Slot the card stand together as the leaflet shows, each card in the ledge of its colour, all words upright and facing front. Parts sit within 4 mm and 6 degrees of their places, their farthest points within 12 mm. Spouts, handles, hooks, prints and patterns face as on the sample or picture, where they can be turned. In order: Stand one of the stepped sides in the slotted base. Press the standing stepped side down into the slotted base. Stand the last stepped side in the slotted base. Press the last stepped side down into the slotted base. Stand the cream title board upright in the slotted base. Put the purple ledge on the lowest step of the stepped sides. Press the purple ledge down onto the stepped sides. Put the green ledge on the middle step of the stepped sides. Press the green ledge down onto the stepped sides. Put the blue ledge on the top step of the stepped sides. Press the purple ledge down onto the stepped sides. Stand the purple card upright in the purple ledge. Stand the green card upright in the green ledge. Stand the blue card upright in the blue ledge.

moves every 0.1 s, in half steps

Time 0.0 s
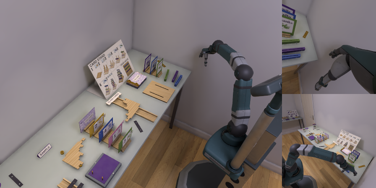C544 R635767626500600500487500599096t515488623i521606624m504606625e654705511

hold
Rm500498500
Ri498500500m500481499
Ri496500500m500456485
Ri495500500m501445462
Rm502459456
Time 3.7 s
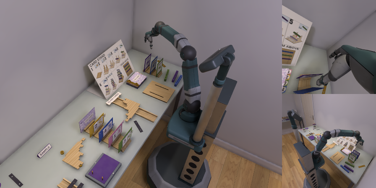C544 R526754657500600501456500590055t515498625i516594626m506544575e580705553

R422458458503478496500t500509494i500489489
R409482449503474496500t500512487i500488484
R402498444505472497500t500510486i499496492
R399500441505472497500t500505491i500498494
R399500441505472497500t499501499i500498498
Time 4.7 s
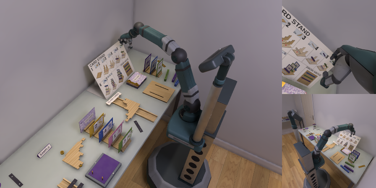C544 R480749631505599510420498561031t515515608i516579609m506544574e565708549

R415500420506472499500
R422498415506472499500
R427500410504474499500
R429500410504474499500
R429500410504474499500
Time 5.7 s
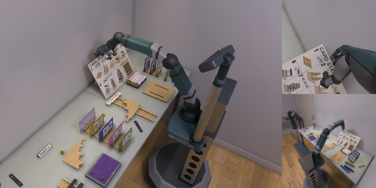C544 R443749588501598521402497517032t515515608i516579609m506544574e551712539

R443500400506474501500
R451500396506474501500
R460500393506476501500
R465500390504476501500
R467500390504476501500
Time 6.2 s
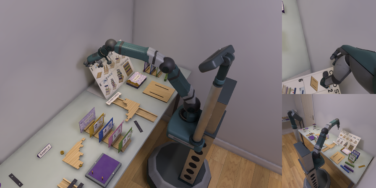C544 R430749563495597526400497494032t515515608i516579609m506544574e546714532

R467500389506474501500
R469500391506474501500
R469500389506474501500
R469500389504476501500
R469500389504476501500
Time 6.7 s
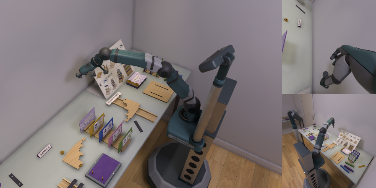C544 R423749538489595529403497474032t515515608i516579609m506544574e541716523

R473500390506476501500
R477500388506476503500
R488500386506476503500
R498502386506476501500
R506500385506476501500
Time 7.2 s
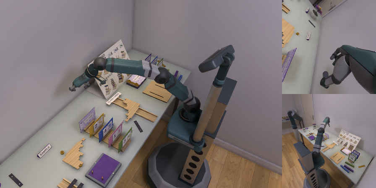C544 R417749508481593531412498452032t515515608i516579609m506544574e537720514

R510500386506476503500
R512500386504476503500
R512500386504476503500
R510500386504476503500
R512500386506476503500
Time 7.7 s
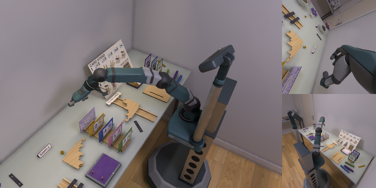C544 R419749482473592530423499436032t515515608i516579609m506544574e537721505

R512500386506476503500
R512502388504478503500
R511514390504478503500
R512530400504480503500
R509560428502486502500
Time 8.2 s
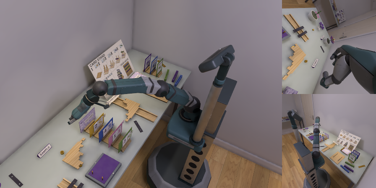C544 R422751452465589528439500421032t515515608i516579609m506544574e535727494

R505590460500492502500
R503606484
R503610494
R500610498500500500500
R500610500
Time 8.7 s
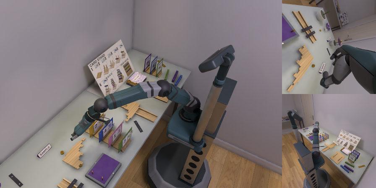C544 R422777447463589527442500419032t515515608i516579609m506544574e537725493

R500612498
R498606498
R481590491
R460572485
R449550479
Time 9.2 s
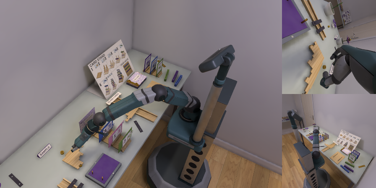C544 R420800446463589527442500419032t515515608i516579609m506544574e531734491

R453528481
R472512487
hold
hold
hold
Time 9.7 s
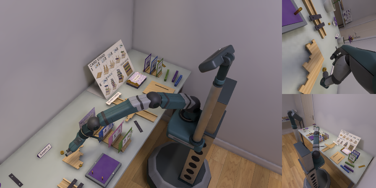C544 R412806443463589527442500419032t515515608i516579609m506544574e526744488

hold
R500498502
hold
hold
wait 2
R516518468500494500500
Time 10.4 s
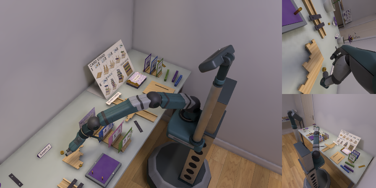C544 R412806443463589527442500419032t515515608i516579609m506544574e526743488

R532536437500490500500
R535544427500488500500
R529540442500492500500
R519538461500494500500
R513540474
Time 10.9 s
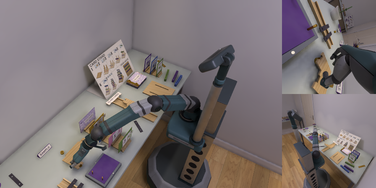C544 R418814430461589524448500415032t515515608i516579609m506544574e527746482

R506536489
R505530497500500500500
R502518500
hold
hold
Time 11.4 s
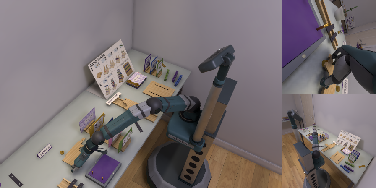C544 R419822428461589524449500414032t515515608i516579609m506544574e527748481

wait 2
Rt501504498i501495499
hold
Rt501504499
Rt500500501i500501500
Rt500502500i500498499m500500498
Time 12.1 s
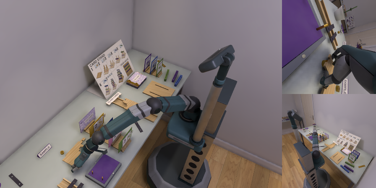C544 R419822427461589524449500414028t516517607i516577608m506544574e527748481

Rt499504500i500496499m500500497
Rm500500497
Rt500506498i501494498m500500497
Rt501506498i501494498m500500497
Rm500500497
Rm500500497
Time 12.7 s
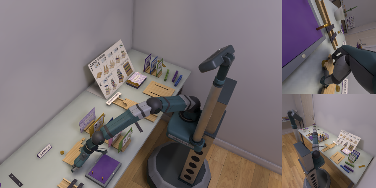C544 R419822428461589524449500414027t516518607i516576607m506544569e527748481

R500498500m500500497
R500492500
R500484500m500500497
R498470502
R495460503
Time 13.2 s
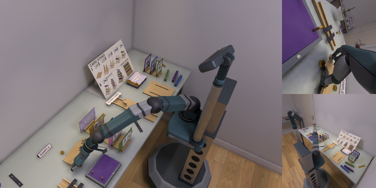C544 R419819427461589524449500414027t516518607i516576607m506544564e527747482

R491450506500502500500m500501498
R486446510
R477442514500504500500
R473442517500504500500
R468444521500504500500
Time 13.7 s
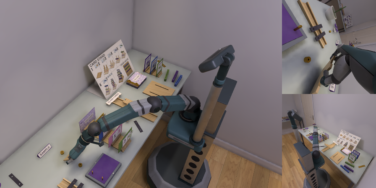C544 R414803431462589525446500416027t516518607i516576607m506545562e526748483

R468444519500504500500
R473442517500504500500
R481442515e476588498
R492458511500502502500e479576494
Re490540498
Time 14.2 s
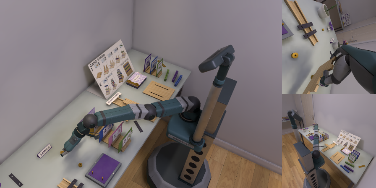C544 R409791434462589525444500417027t516518607i516576607m506545562e520764483

R499494504
hold
hold
hold
hold
